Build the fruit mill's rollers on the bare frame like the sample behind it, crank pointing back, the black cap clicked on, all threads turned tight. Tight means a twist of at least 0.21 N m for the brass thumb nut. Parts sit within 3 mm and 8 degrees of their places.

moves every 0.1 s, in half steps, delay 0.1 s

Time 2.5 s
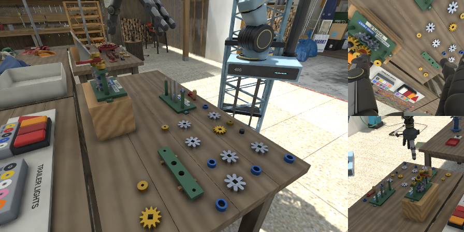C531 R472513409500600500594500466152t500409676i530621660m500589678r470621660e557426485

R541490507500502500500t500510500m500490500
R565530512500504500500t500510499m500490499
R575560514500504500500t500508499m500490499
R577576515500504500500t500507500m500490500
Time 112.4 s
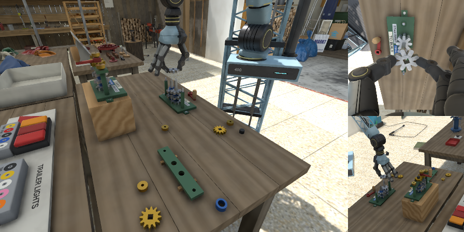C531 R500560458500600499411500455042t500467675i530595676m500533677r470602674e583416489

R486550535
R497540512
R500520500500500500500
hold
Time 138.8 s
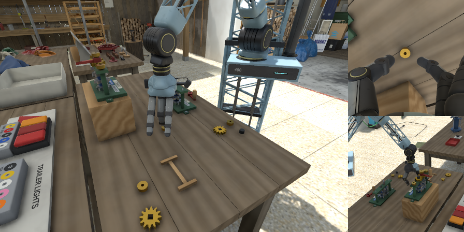C531 R493593399500600501491501400049t500463676i530622659m500535678r470624657e553440453

hold
hold
hold
hold
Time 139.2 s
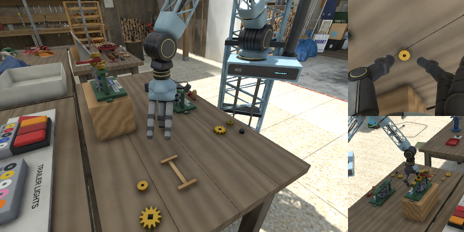C531 R493596399500600500491500400049t500463676i530622659m500535678r470624657e551442452

hold
R501512503t500503500i500502498m500497500
R500524504t500505499m500493499r500499501
R500530504t500501500m500499500r500500499
R501528503t500503500m500497500r500500499
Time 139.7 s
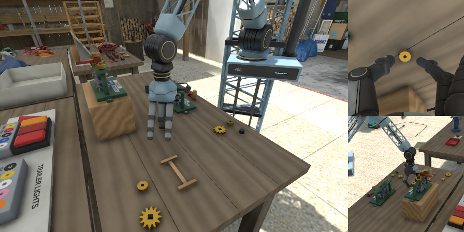C531 R493598399500600500491500400044t500465676i530622660m500532678r470624657e550443451

R501524503t500500501i500504496m500501501r500501499
R500522500
Rt500499500i500505496
R500504500i500503497
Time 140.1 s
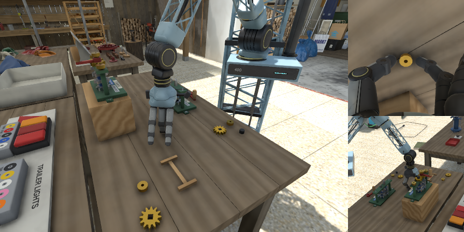C531 R493604400500600500491500400042t500466676i530621660m500532678r470625657e548446450

Ri500503497
Ri500501499m500501500
Rt500502500m500498500
Rt500505500m500495500
hold
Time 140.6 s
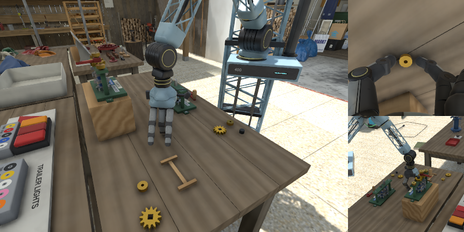C531 R493604400500600500491500400042t500466676i530625657m500531678r470625657e548446450

Rt500505500m500495500
Rt500505500m500495500
Rt500505500m500495500
Rt500505500m500495500
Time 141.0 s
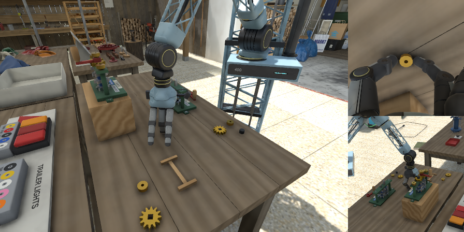C531 R493604400500600500491500400033t500469676i530625657m500526678r470625657e548446449

Rt500505500m500495500
Rt500505500m500495500
Rt500505500m500499500
Rt500505498i500498502m500493497r500498502
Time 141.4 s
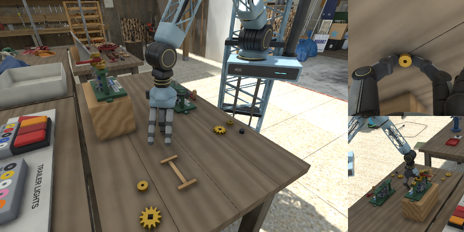C531 R493603400500600500491500400026t500472676i530625657m500522678r470625657e548446449

Rt500510496i500493506m500485494r500493506
R501502498t500514495i500493506m500479492r500493506
R501482498i500492506r500492506
R502456501500496500500i500492506r500492506
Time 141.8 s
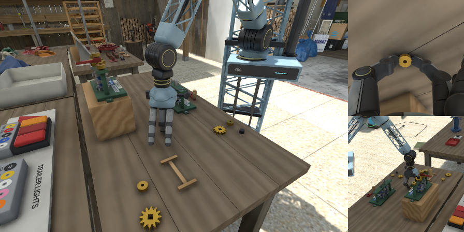C531 R493604400500600500491500400023t500474675i530620661m500520677r470619661e548446449

R505438513500484500500i500492506r500492506
R511436525500472500500i500492505r500492505
R513448534500466500500i500492505r500492505
R515460535500464500500i500492505r500492505
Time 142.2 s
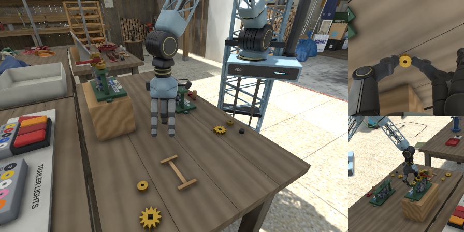C531 R494593402500600500501500400022t500474675i530610668m500520678r470610668e552439456

R516470533500462500500i500492505r500492505
R516472533501462498500i500493504r500492504
R515470535501462498500
R513470534501462498500
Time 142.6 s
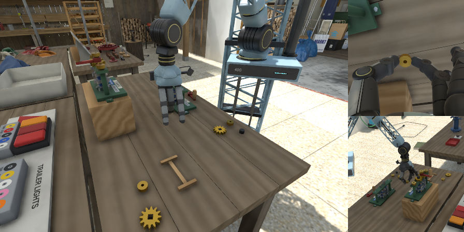C531 R497586409500600500528500404022t500474675i530601674m500520678r470600674e555433465

R514470533500462500500i500498500r500497501
R516472533500462500500
R516472533500462500500i500498501
R515472535501462498500i500497501
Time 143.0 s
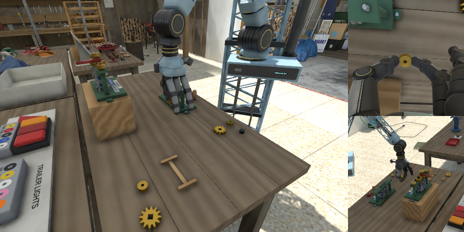C531 R500580416500600500553500416022t500474675i530597675m500520678r470595676e558428473

R515470535501464498500
R515470535500464500500
R514470533500462500500
R514472533500462500500
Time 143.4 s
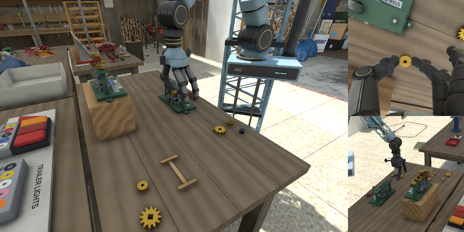C531 R503574424500600499574500433022t500474675i530594676m500520678r470595676e563424482

R513472534503462499500
R515470535503462499500
R516470533500462500500
R516470533500464500500
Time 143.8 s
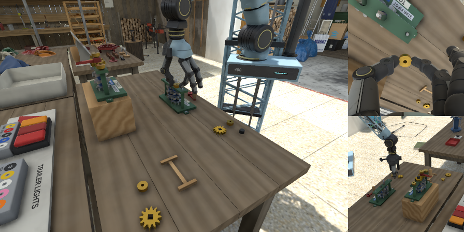C531 R506568431500600500590500456022t500474675i530594676m500520678r470595676e569420488

R515470535500464500500
R516474533501462498500
R514482533501462498500
R513494530500466500500
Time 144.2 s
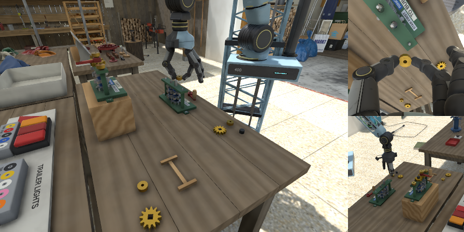C531 R509562438500600500598500482022t500474675i530594676m500520678r470595676e576417494

R510512522500474500500
R506526516500484500500
R504524506
hold
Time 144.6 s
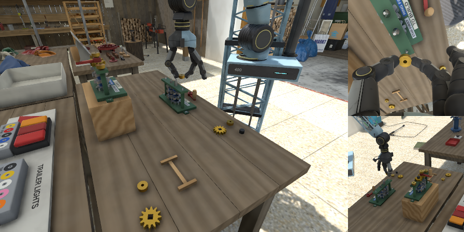C531 R511564443500600500600500502022t500474675i530594676m500520678r470595676e578416496

hold
hold
R499518502
R502534501
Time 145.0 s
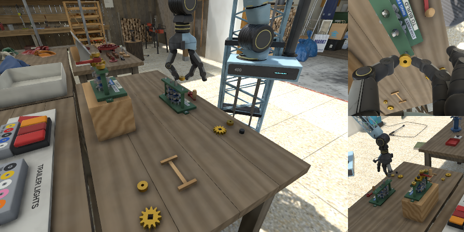C531 R511565443500600500600500502022t500474675i530594676m500520678r470595676e577417496

R502538501
R500530500
R502522501
R500516500
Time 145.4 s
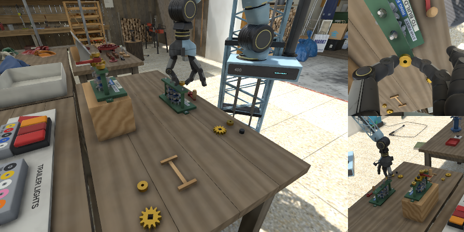C531 R511572443500600500600500502022t500474675i530594676m500520678r470595676e572418494

R500512500
R500512500
hold
hold
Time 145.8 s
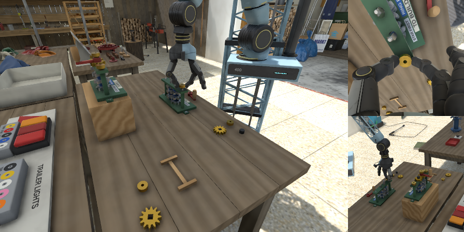C531 R511575443500600500600500502022t500474675i530594676m500520677r470595676e570419493

hold
R500496500
R501486498
R503484493
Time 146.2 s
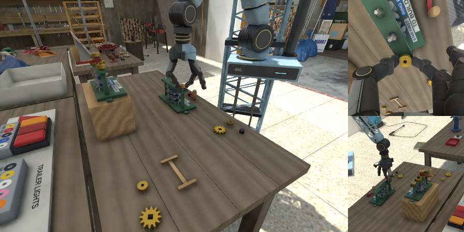C531 R511574443500600500600500502022t500474675i530594676m500520678r470595676e570419494

R508486488
R506492492
R502496496
hold
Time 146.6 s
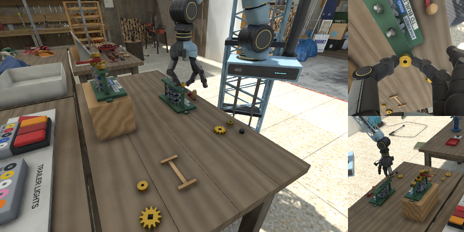C531 R513572441500600500600500502022t500474675i530594676m500520678r470595676e572418494

hold
R500504500
R500510500
R500512500
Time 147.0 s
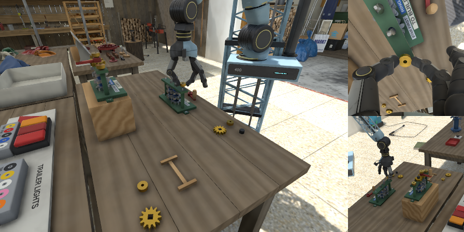C531 R512572441500600500600500502022t500474675i530594676m500520678r470595676e572418494

R500512500
R500510500
R500510500
R500506500
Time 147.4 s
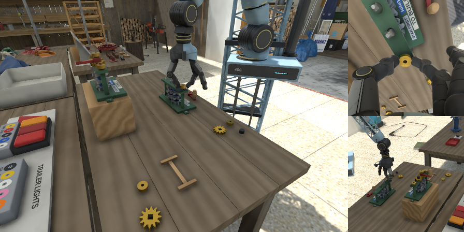C531 R512575441500600500600500502022t500474675i530594676m500520678r470595676e570419493

hold
hold
R502502501500538500500
R502502501500576500500
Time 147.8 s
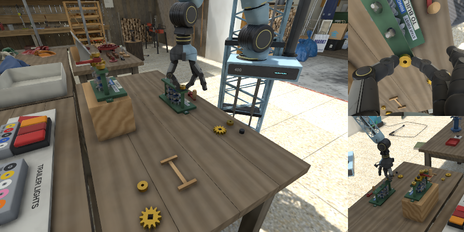C531 R512575441500600500600500502022t500474675i530594676m500520677r470595676e570419493

R502502501500594500500
R502502501501596498500
R502502501501596498500
R501502503500596500500
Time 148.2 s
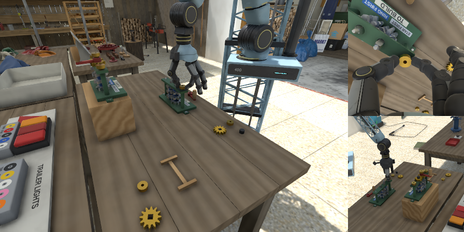C531 R512575441500600499584500446022t500474675i530594676m500519677r470595676e572419490

R501502503502596501500
R503502503500596500500
R503502503501596498500
R503502503500598500500
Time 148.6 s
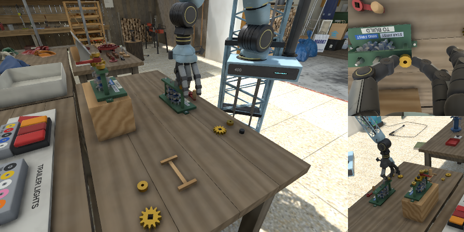C531 R512575441500600500532500405022t500474675i530594676m500520678r470595676e574419487

R503502503503596499500
R505502502500596500500
R504502502500596500500
R505502502501596498500
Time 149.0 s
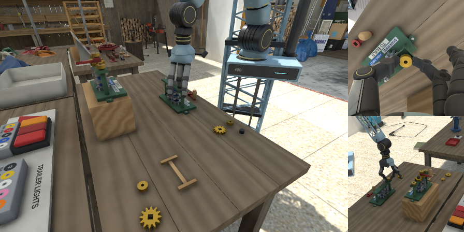C531 R512575441500600500465499406022t500475675i530594676m500521678r470595676e576419483

R505502502501596498500
R505502502501596498500
R505502502500596500500
R504502502501596498500
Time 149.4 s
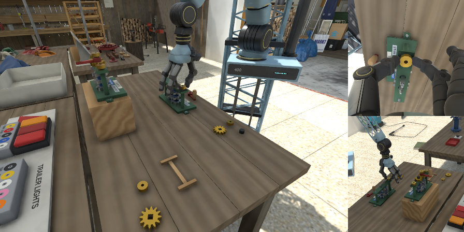C531 R512575441500600499414499450022t500476675i530594676m500522678r470595676e578419480

R505502502501596498500
R505502502501596498500
R505502502501596498500
R506502501501580498500
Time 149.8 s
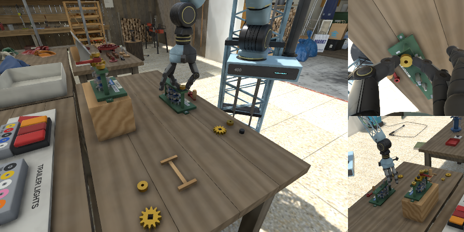C531 R512575441499600500401500515022t500476675i530594676m500522678r470595676e580419477

R504502500501544498500
R506502501500514500500
hold
hold
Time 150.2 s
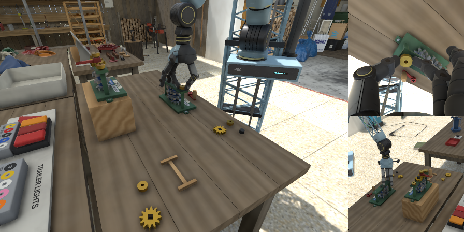C531 R512575441500600500413500550022t500476675i530594676m500522678r470595676e581420475

R504502500501498498500t500505498m500488496
R504502500501494498500t500501500m500499500
R504502500501478498500t500499500m500501500
R504502502498458499500
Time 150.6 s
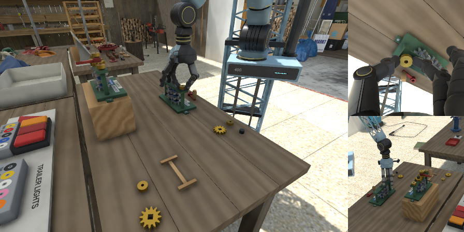C531 R512575441499600500412499548024t500476675i530594676m500523678r470595676e581420475

R502500501498434499500t500498500m500499500
R502498501500416500500t500498500m500499500
R501498498500408500500t500495500i500502499m500503499r500502499
R501500498500408500500t500495500i500515493m500504499r500515492
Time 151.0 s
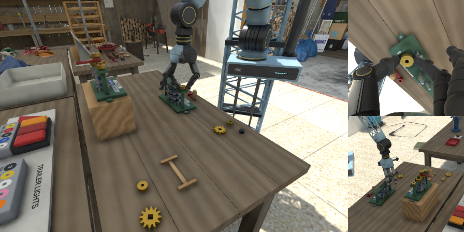C531 R512576441500600500400500507028t500474675i530594676m500526679r470595676e580419477

R500500500501408498500i500517491m500504499r500517491
R500500500501408498500i500519488m500502500r500516490
R500500500500408500500i500516489r500515489
R500500500500408500500i500513491r500513490
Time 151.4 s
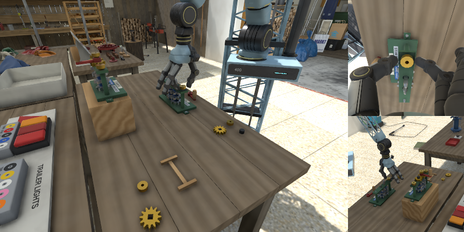C531 R512576441500600500417500444037t500470675i530611668m500530678r470611667e578419480

R500498500500408500500i500507494m500499500
R500500500500408500500i500503497
R500500500500408500500i500502498
R500500500500408500500r500501499
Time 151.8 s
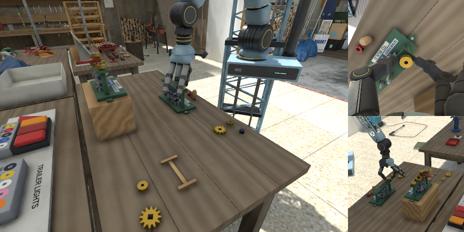C531 R512575441500600500470500405036t500469675i530623658m500529678r470623658e576419483

R498498499500408500500i500501499
R499498502500408500500
R500500500500408500500
R500500500501410498500e483502519
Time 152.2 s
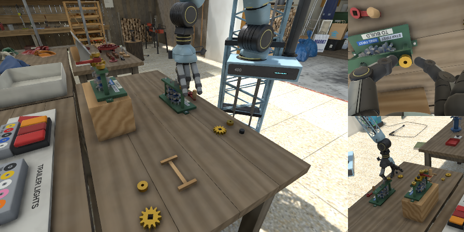C531 R512575441500600500535500407036t500469675i530624657m500529678r470624657e574419486

R500500500501408498500
R499500502500408500500
R500500500500408500500
R501500498500408500500
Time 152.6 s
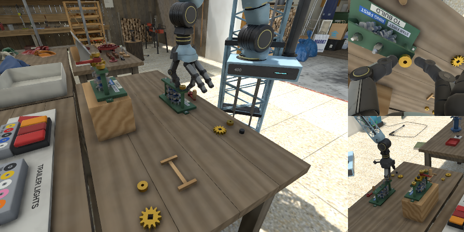C531 R512575441500600500586500448036t500469675i530624657m500529678r470624657e571419490

R498500499498408499500
R498500499498408499500
R500498500500428500500
R500498500500464500500
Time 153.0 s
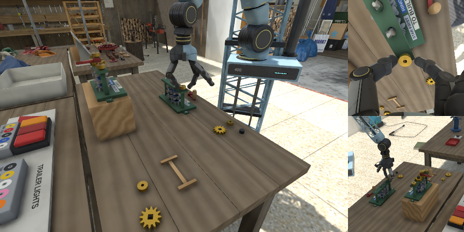C531 R512575441500600500599500512036t500469675i530624657m500529678r470624657e569420493

hold
R500500500
hold
Rt500502500m500497500
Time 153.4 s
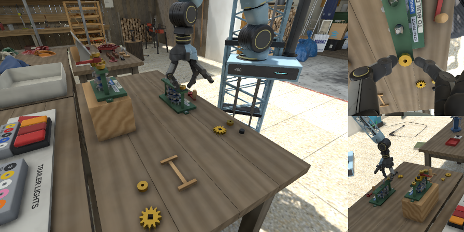C531 R512575441500600500596500528036t500469675i530624657m500529678r470624657e568420494

R500500500500504500500t500504500m500495500
hold
R500500500500504500500t500504500m500495500
R500500500500506500500t500504500m500495500
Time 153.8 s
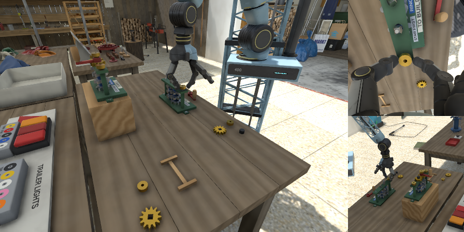C531 R512575441500600500597500526029t500472675i530624657m500524678r470624657e568420494

R500500500500506500500t500499500m500495500
R502500501500512500500t500499500m500499500
R502500501500526500500t500505499i500498502m500493498r500498502
R500500500500548500500t500511497i500494505m500486495r500493506
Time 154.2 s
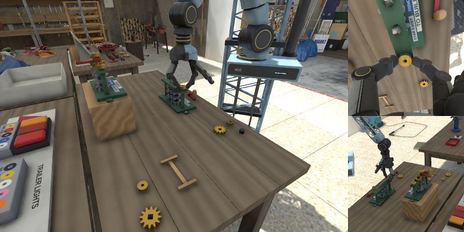C531 R512575441500600500598500519026t500472676i530624657m500522678r470624657e568420494

R499500502500572500500t500515495i500493506m500481492r500493506
R499500502500586500500i500492506r500492506
R500498500502592501500i500492506m500480492r500492506
R501498503500592500500t500514496i500492506r500492506
